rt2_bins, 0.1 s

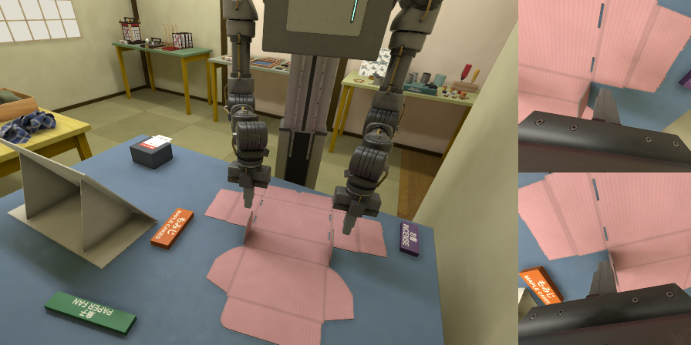R 444 -146 94, 9 2 -100, 9 100 3, 0. L 465 139 71, 8 -1 -100, 9 100 0, 0. Base. Camera 1018 -50 586, -83 -10 -55, -16 99 6

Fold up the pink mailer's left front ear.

0 113 132 128 127 130 128 255 115 135 128 127 129 128 255 128 128 128
